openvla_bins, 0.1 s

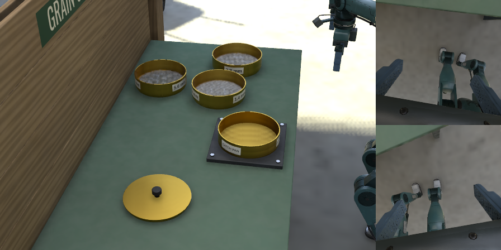R 602 -430 2328, 2 83 56, 32 -54 78, 110. L 503 -219 1883, 2 83 56, 32 -54 78, 110. Base. Camera 1156, -2 -83 -56

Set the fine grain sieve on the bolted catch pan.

128 128 128 128 128 128 255 128 128 128 128 128 128 255 128 128 128
